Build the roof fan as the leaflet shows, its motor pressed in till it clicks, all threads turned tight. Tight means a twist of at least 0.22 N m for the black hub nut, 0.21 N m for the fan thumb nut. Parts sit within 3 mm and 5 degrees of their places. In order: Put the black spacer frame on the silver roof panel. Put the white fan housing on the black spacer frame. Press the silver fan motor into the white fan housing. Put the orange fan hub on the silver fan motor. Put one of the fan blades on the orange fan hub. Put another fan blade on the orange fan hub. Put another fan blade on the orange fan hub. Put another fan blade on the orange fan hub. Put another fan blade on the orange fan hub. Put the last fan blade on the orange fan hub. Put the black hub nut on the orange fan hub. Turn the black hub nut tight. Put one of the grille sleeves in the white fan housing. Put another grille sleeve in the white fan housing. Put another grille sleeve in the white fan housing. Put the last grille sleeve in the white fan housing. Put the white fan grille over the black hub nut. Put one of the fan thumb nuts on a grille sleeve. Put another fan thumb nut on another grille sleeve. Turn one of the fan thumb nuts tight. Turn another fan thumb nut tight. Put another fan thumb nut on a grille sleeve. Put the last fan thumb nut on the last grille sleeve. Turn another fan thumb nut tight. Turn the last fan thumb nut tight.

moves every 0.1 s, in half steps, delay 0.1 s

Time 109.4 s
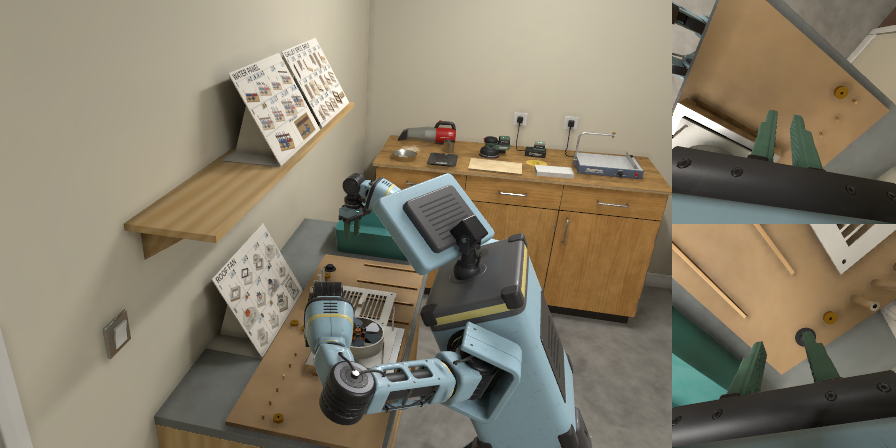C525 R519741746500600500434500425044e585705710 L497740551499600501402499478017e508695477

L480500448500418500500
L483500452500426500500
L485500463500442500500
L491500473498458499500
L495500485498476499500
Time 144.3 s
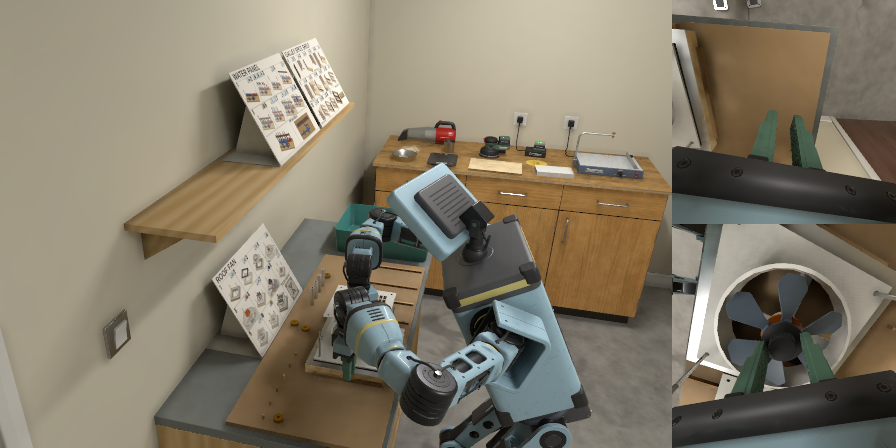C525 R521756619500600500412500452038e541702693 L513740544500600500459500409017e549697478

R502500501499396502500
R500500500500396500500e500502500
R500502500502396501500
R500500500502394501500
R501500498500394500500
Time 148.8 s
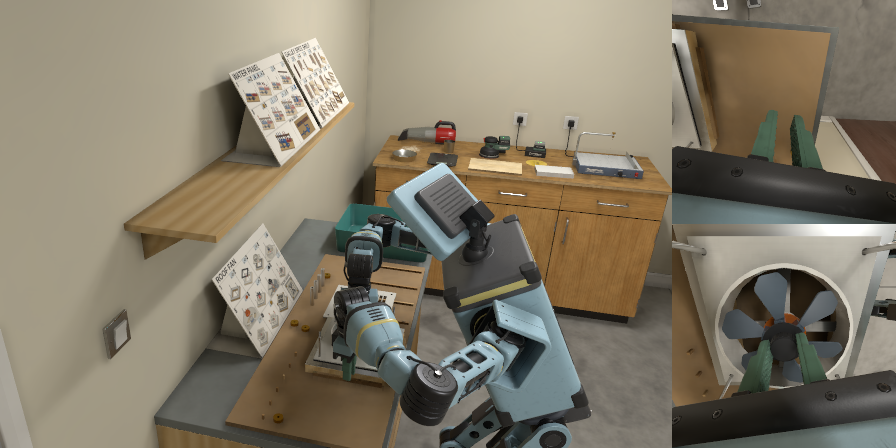C525 R521756619499600500600501494029e541707693 L513740544500600500459500409017e549697478

R500500500501548498500
R500500500499550497500e500494500
R500500500498550499500
R500500500498548499500
R500500500498548499500
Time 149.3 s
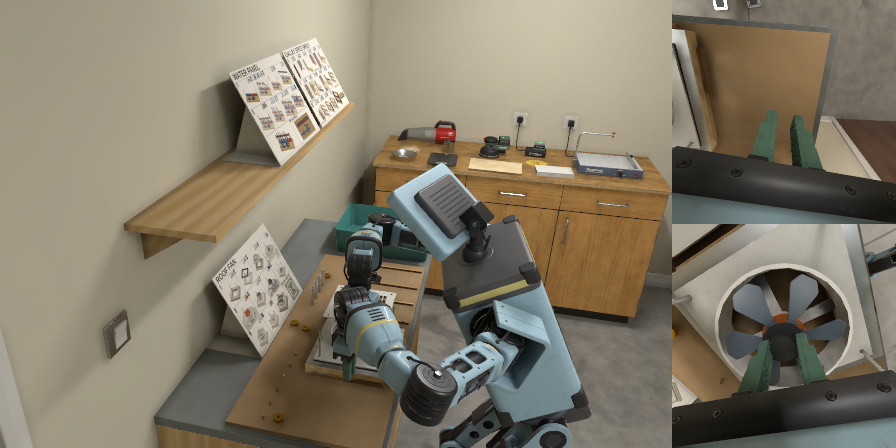C525 R521756619500600500587500450029e541707693 L513740544500600500459500409017e549697478

R500500500500548500500
R498500499499548497500
R498500499499550497500
R500500500500550500500e502490501
R499500502500550500500
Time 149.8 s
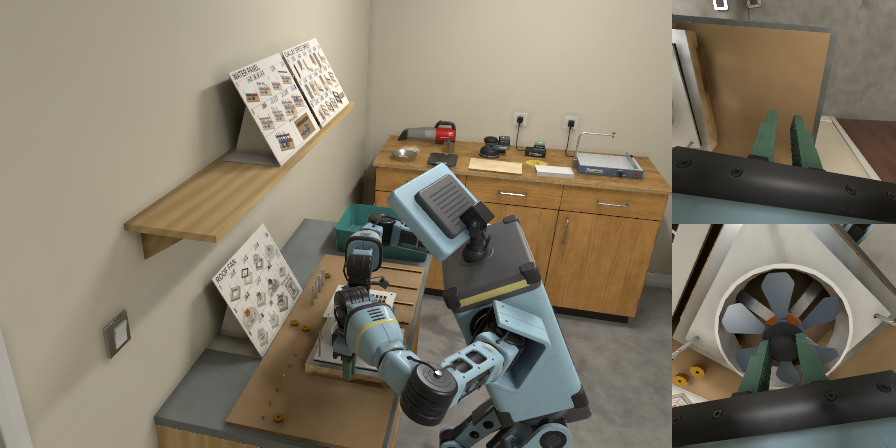C525 R521756619500600500556500417029e541707693 L513740544500600500459500409017e549697478

R497500501500548500500
R498500499500536500500
R498500499500524500500
R498500499500518500500
R500500500500496500500
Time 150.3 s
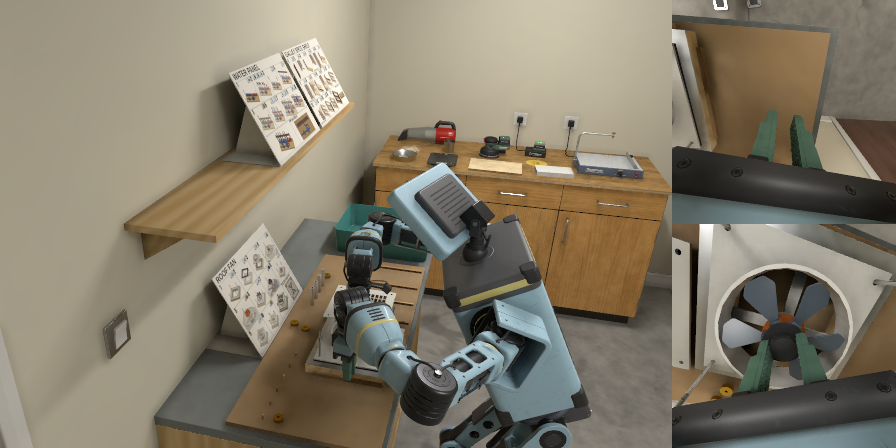C525 R522756619500600500527500404029e541705693 L513740544500600500459500409017e549696478

hold
hold
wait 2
R500500500500502500500
R500500500500506500500
R500500500500510500500
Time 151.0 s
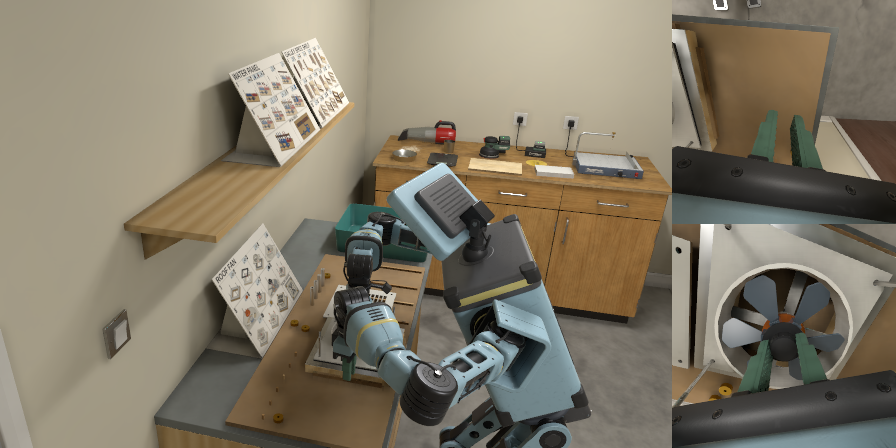C525 R522756619500600500529500404029e541705693 L513740544500600500459500409017e549696478

R500500500500512500500
hold
hold
R497500501500506500500
R497500501500510500500
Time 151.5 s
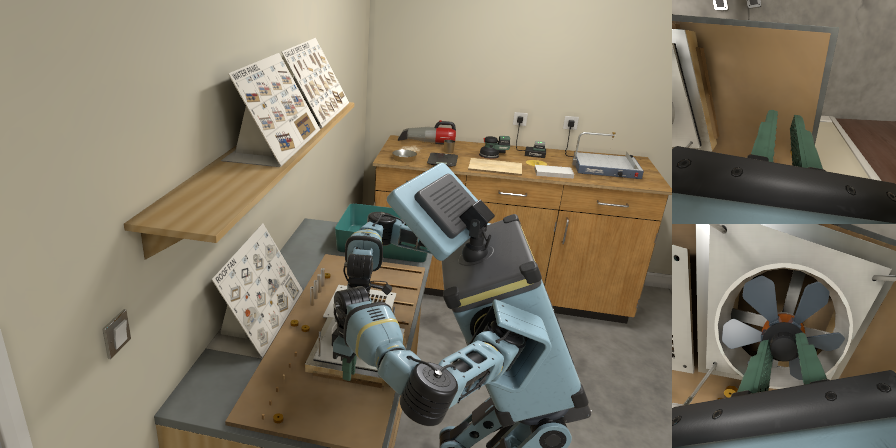C525 R522756619500600500523500403029e541705693 L513740544500600500459500409017e549696478

R497500501500512500500
R498500499500512500500
hold
hold
R499500502500508500500
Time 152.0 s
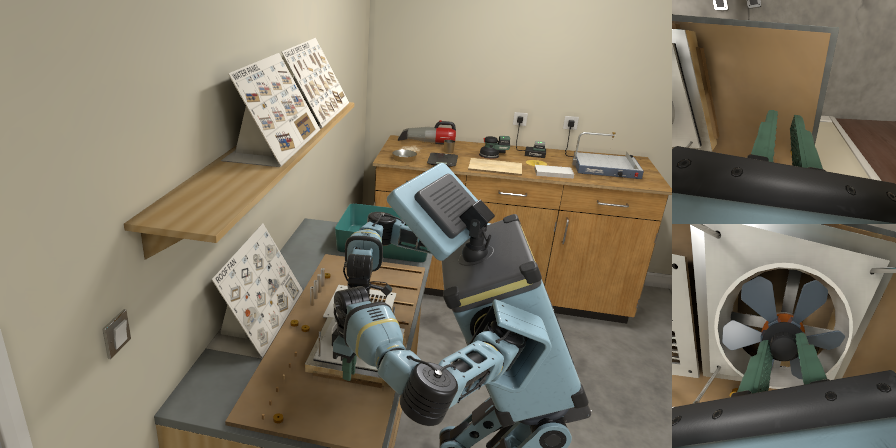C525 R522756619500600501517500401029e541705693 L513740544500600500459500409017e549696478

R499500502500514500500
R500500500500518500500
R500500500500516500500
R500500500500510500500
hold
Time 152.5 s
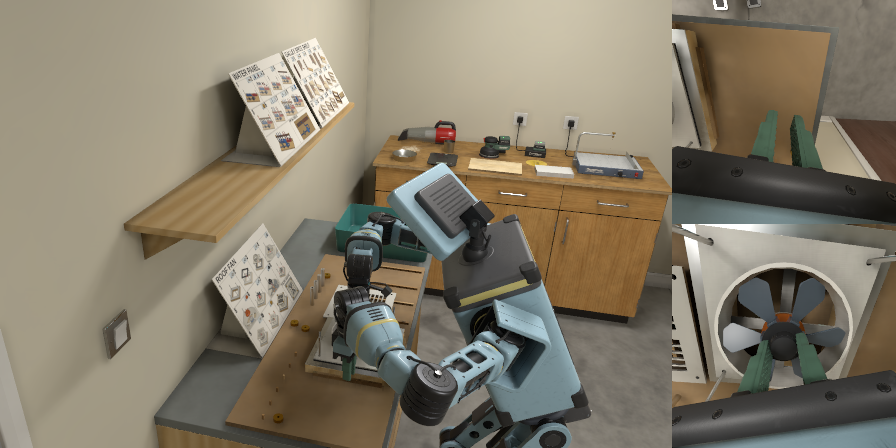C525 R522756619500600500507500400029e541705693 L513740544500600500459500409017e549696478

hold
R500500500500506500500
R500500500500510500500
R500500500500514500500
R500500500500514500500
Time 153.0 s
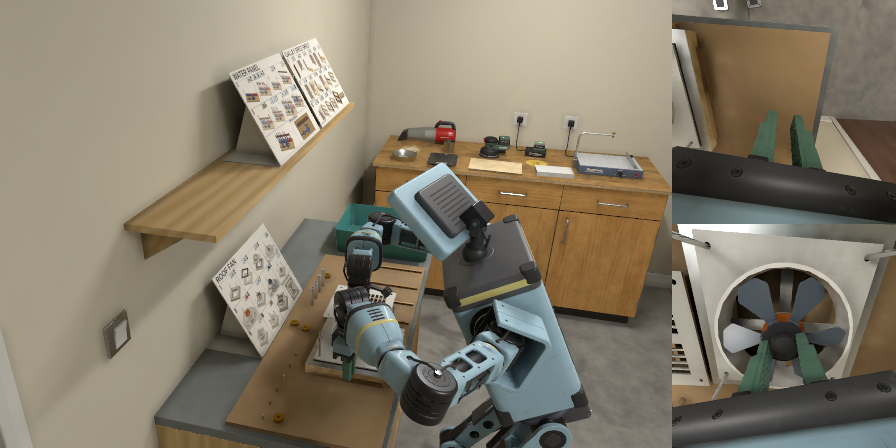C525 R522756619500600500503500400029e541705693 L513740544500600500459500409017e549696478

R500500500500512500500
R500500500500512500500
hold
hold
R500500500500502500515
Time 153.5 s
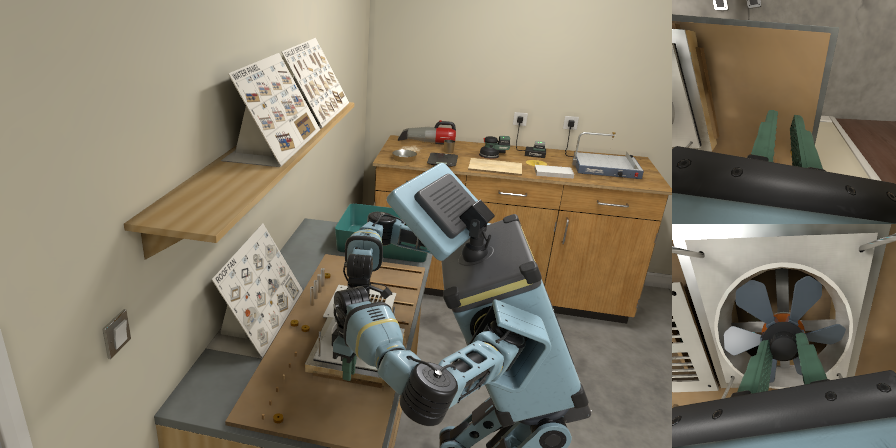C525 R522756619500600501494501400029e541705693 L513740544500600500459500409017e549696478

R500500500500502500500
hold
hold
hold
hold
R500482500
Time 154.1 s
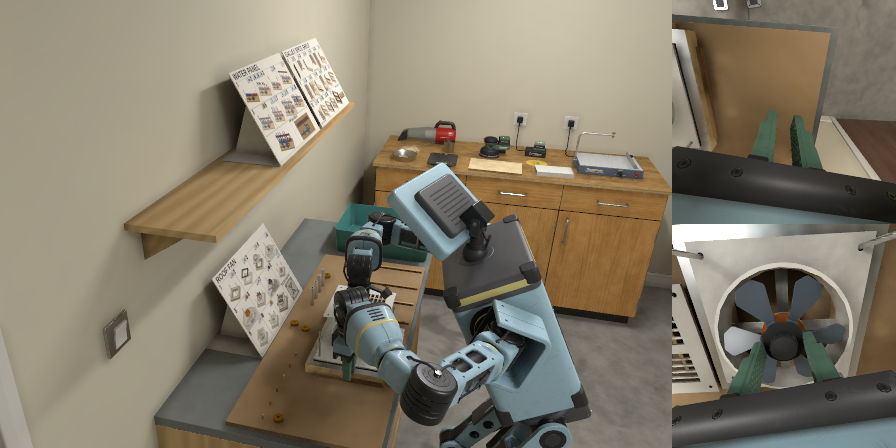C525 R521756619500600501493501400044e541705693 L513740544500600500459500409017e549696478

R498460503500500500485e503474502
R490438517500502500500e508462510
R479430539500504500500e514464523
R464448567500508500500e522480544
R453476593500510500500e529494560
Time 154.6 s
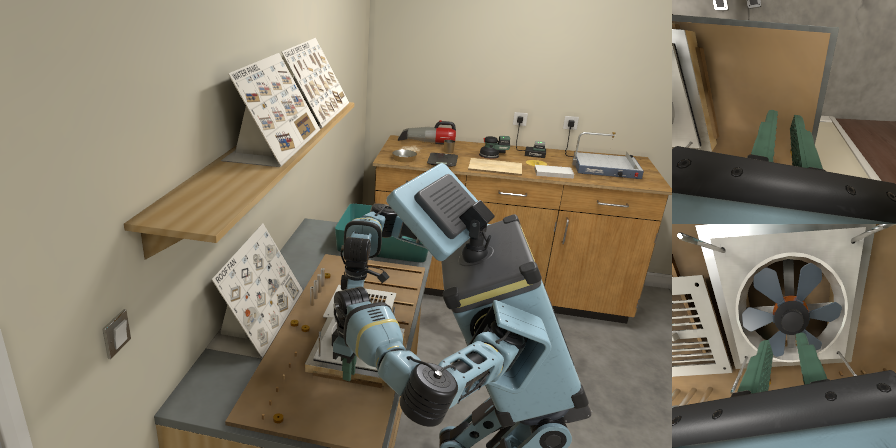C525 R518743624500600501491501400029e542699695 L513740544500600500459500409017e549697478

R446496603500510500500
R446502603500510500500
R445502602500510500500
R445506602500512500500
R446512603500512500500
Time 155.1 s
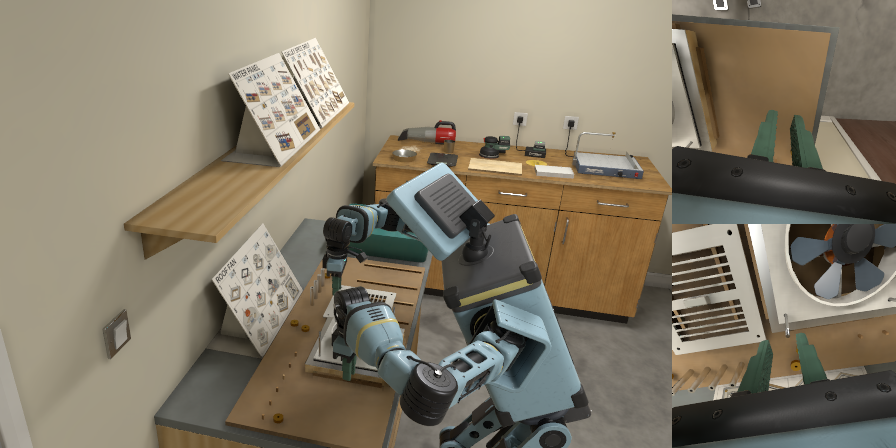C525 R504742651501600500481500402029e550700710 L513740544500600500459500409017e549696478

R447522601501510503500e522508532
R448534597501510503500
R450542594502512501500
R455546585502510501500
R460546576502510501500
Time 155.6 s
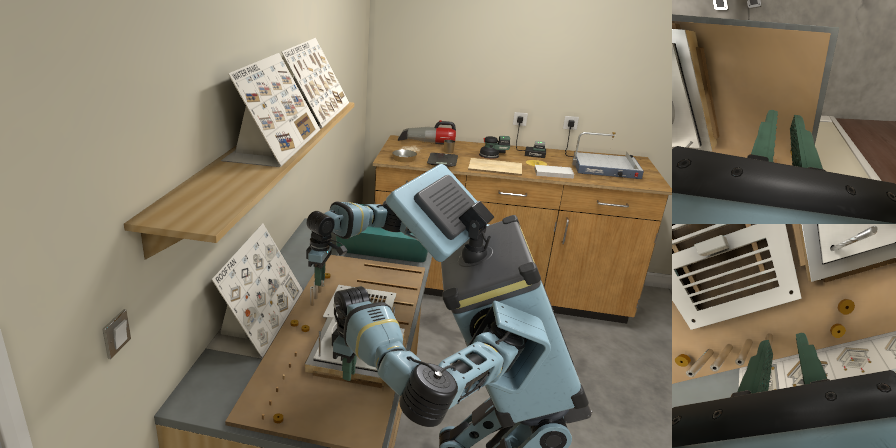C525 R490750677500600500471500404029e555704717 L513740544500600500459500409017e549697478

R470536557
R480524537502504501500
R491512518
R497502505
hold
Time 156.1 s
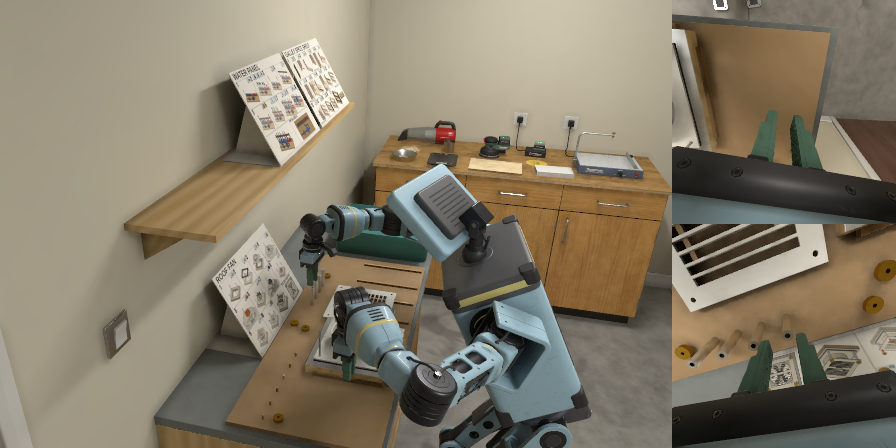C525 R484758688500600500467500406029e555708718 L513740544500600500459500409017e549697478

hold
R501516494
R504532490e503508502
R503546495
R500548500
R502548501
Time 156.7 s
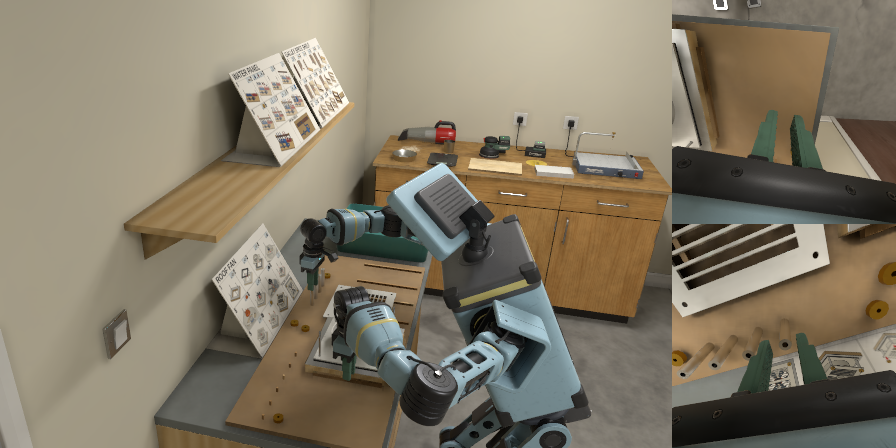C525 R484763687500600500467500406029e555710718 L513740544500600500459500409017e549696478

R500536500
R500522500
hold
hold
R500498500499500502471
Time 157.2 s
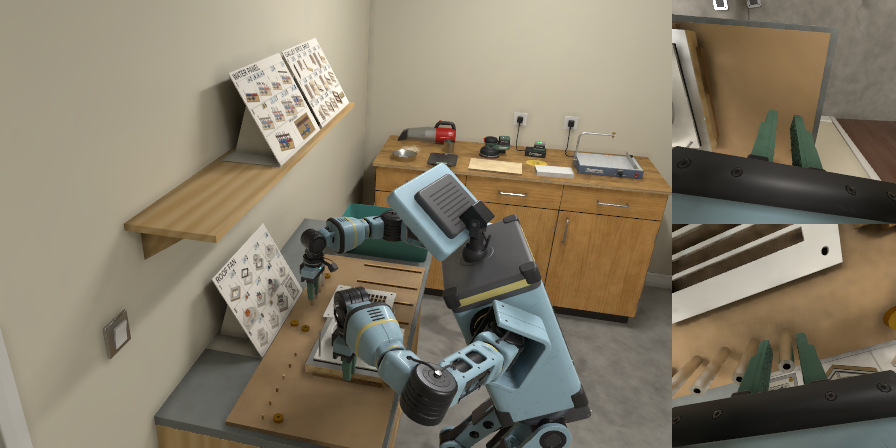C525 R484771687500600500467500406029e555714718 L513740544500600500459500409017e549697478

hold
hold
hold
hold
hold
R500478500
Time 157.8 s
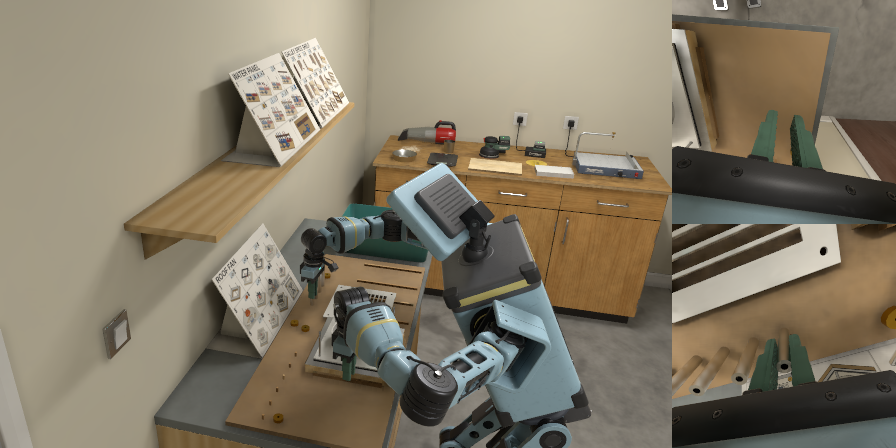C525 R484771687499600500467500406014e555714719 L513740544500600500459500409017e549697478

R501452498
R508422484500502500500
R519406465e498454496
R530406436498504499500e495448490
R542418413498506499500
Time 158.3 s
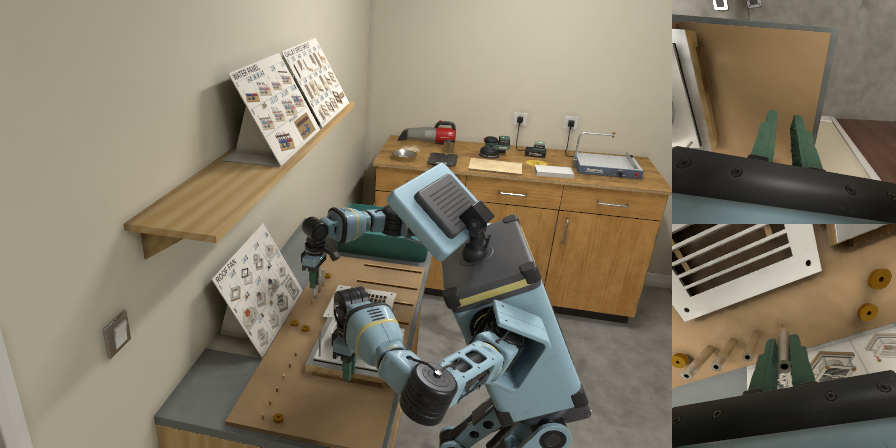C525 R486756684499600500466500406014e555708719 L513740545500600500459500409017e549697478

R548426403498506499500
R548434403498508499500
R547446400498508499500
R547462404498506499500
R538484427500504500500e487482476
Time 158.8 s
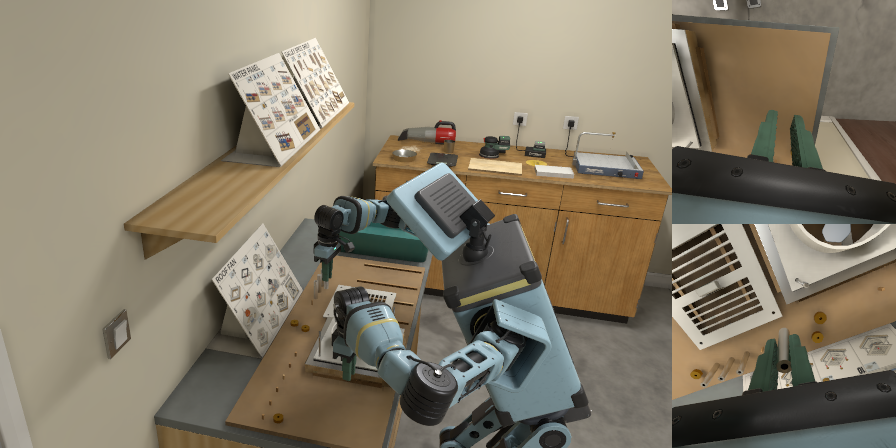C525 R498737659499600499460499408014e552698713 L513740544500600500459500409017e549696478

R526500450
R512506477498502499500
R502502492
hold
hold
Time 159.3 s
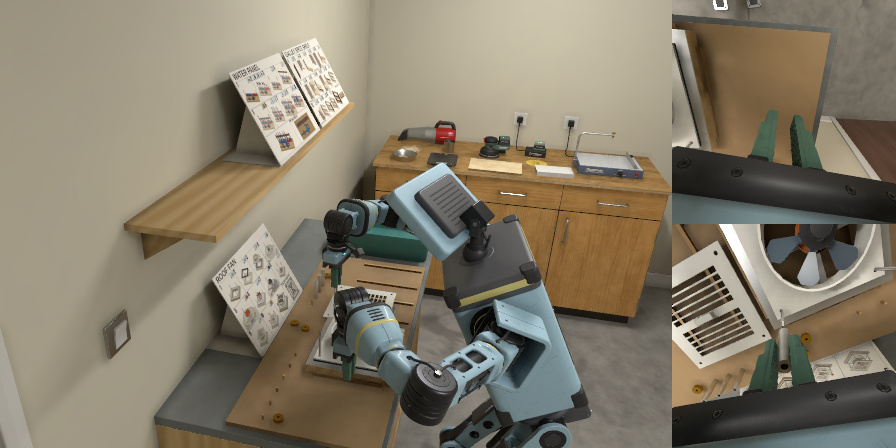C525 R504735648499600499457499410014e550696709 L513740544500600500459500409017e549696478

hold
R500504500503500499500
R503508499
R503510499503500499500
R503510499
R503510499
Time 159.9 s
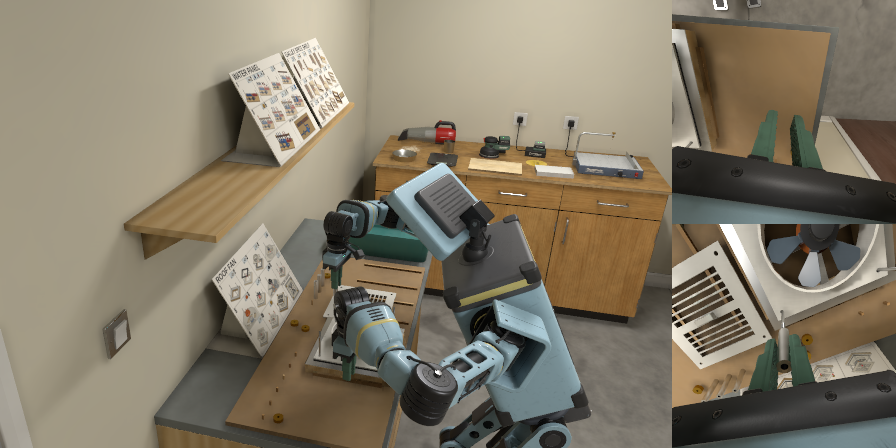C525 R505737647499600501457500410014e550696708 L513740544500600500459500409017e549696478

R500510500
R500510500501500498500
R500510500
R500510500
R500510500
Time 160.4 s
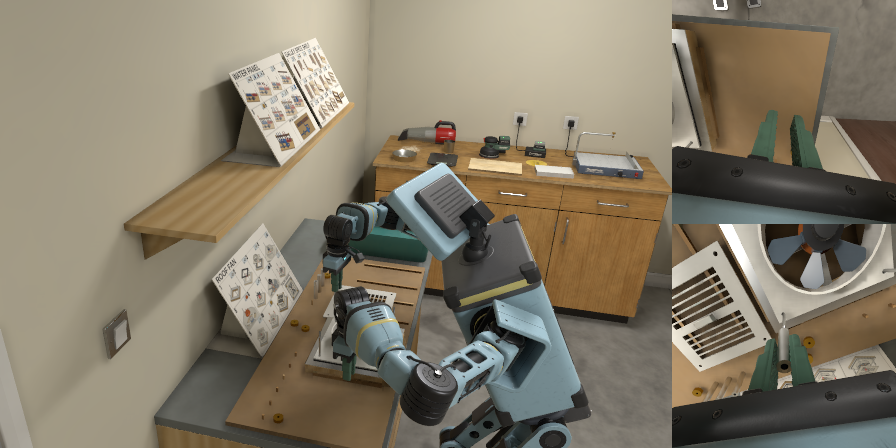C525 R505739647500600501457501409014e549698708 L513740544500600500459500409017e549696478

hold
hold
hold
R499520502
R501542503
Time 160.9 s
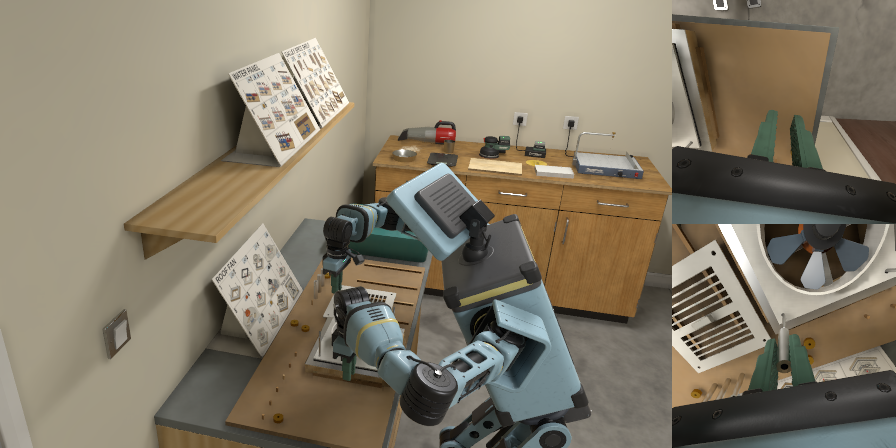C525 R505741647500600501457501409014e549698709 L513740544500600500459500409017e549696478

R501560503502500501500
R500562500
R499556502
R501542503e503514507
R501530503
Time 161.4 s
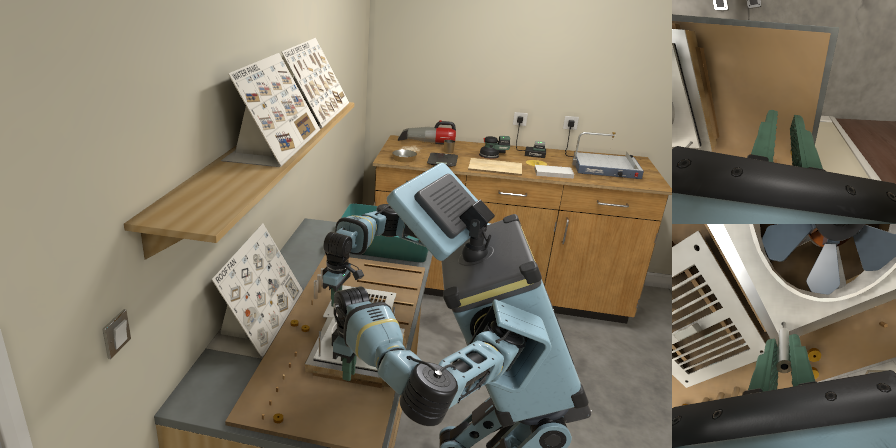C525 R505755647500600502458501409014e549706710 L513740544500600500459500409017e549696478

R499522502
R499520502
R499516502500500500513
R501510503
hold
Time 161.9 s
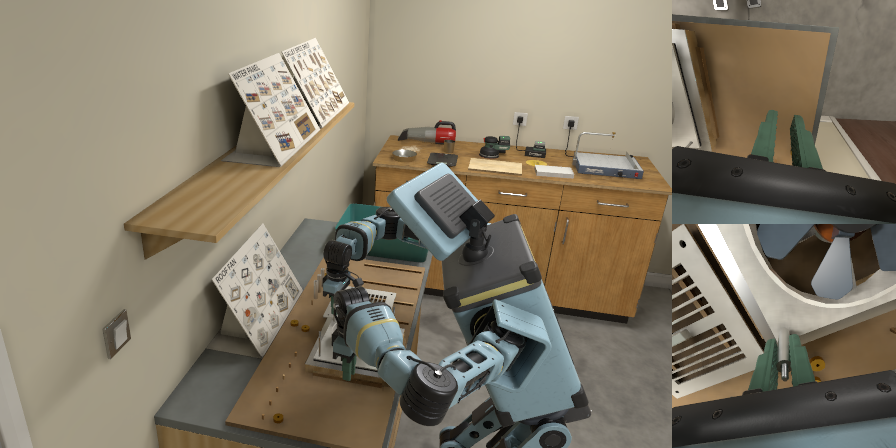C525 R505761647499600501458501409015e549708710 L513740544500600500459500409017e549696478

hold
hold
hold
R500478500
R500452500
R498422503
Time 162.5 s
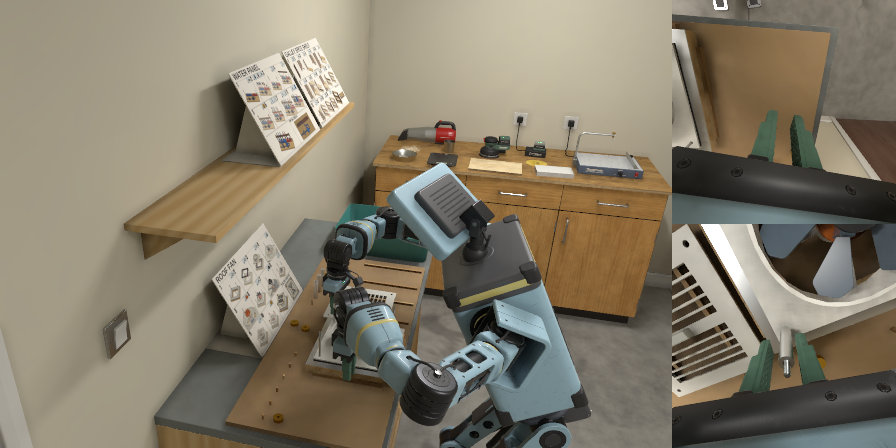C525 R505758648499600501458501409027e549708710 L513740544500600500459500409017e549696478

R496410514500500500503
R482432552500496500500e517464518
R467470592500494500500
R461506614498494499500
R461528617498494499500
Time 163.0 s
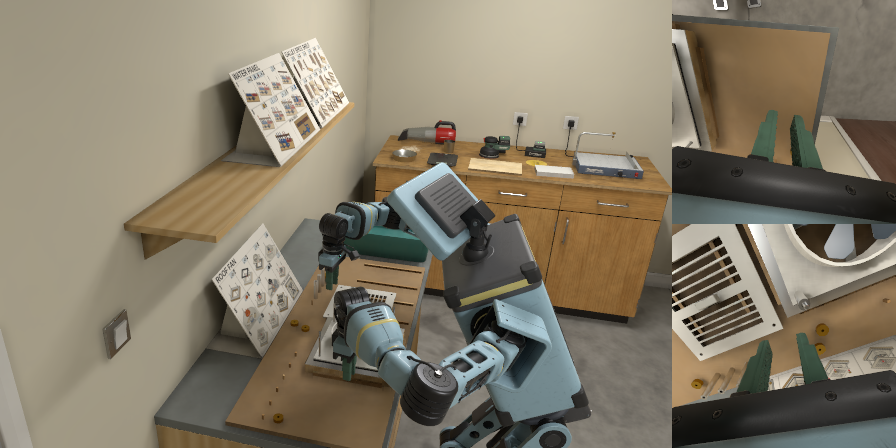C525 R500743661499600501460501408030e553700714 L513740544500600500459500409017e549696478

R461538614500494500500
R462542608501494503500e523516528
R464544605502494501500
R468540595502494501500
R474530573
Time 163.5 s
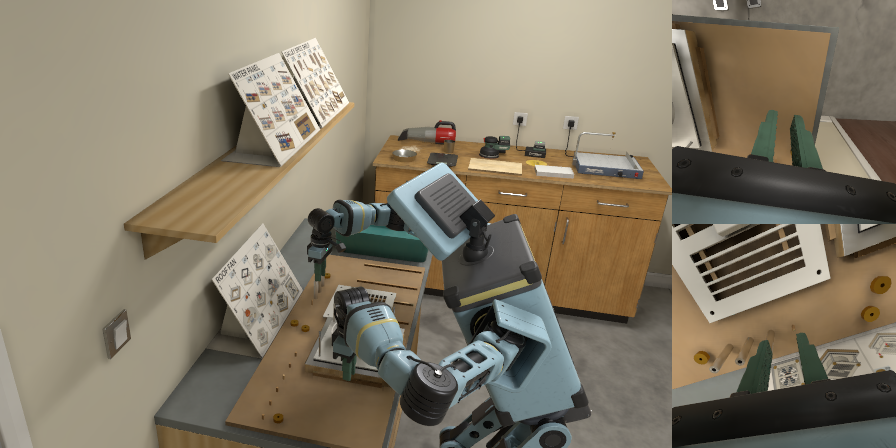C525 R490754691500600500466500406030e559706723 L513740544500600500459500409017e549696478

R484520549500498500500
R493510524
hold
hold
hold
hold
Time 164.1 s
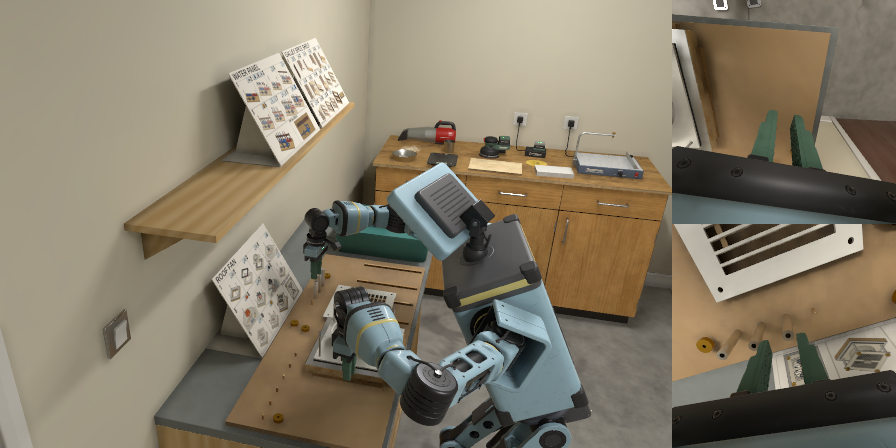C525 R487757700500600500467500406030e560708724 L513740544500600500459500409017e549696478

R500516496
R501532491
R501544494
R501546498
R500546500
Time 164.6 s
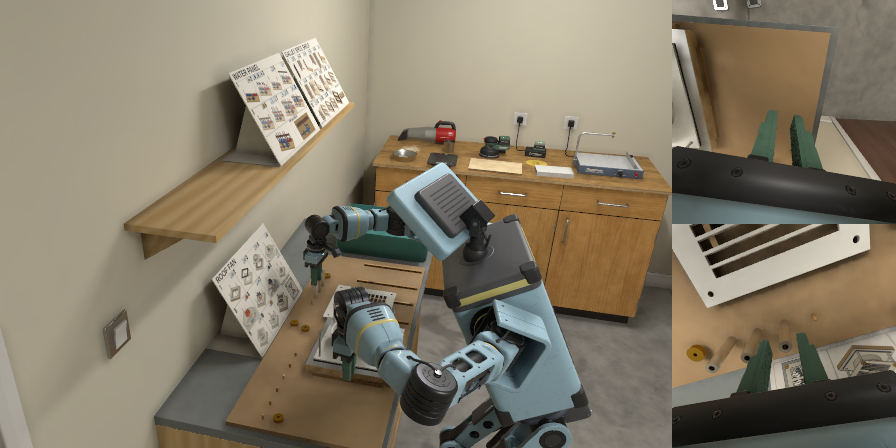C525 R487764698500600500467500406030e560711724 L513740544500600500459500409017e549696478

R500538500
R500522500
R500508500
Re502492501
R500500500500500500470
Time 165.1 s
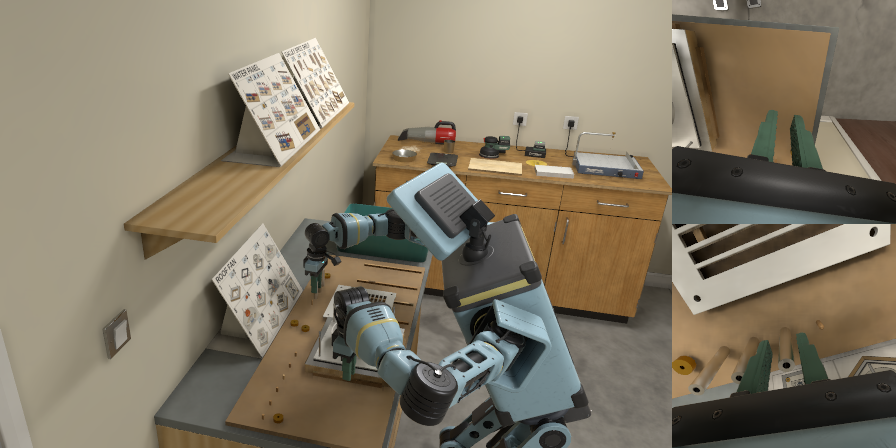C525 R487771698500600500467500406030e560715724 L513740544500600500459500409017e549696478

hold
hold
hold
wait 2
R502478501
R504452498
